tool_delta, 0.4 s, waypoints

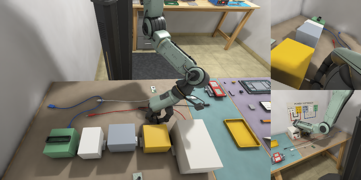R 116 537 264, 0 97 -25, -100 1 4, 0, tips 22 42 128, 25 67 131, 8 54 76, -14 51 68. Base. Camera 564, 2 76 65, 100 -3 0

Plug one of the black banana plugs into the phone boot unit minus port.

R503502507t501504498i500495497m500500500r500500500 B500500500
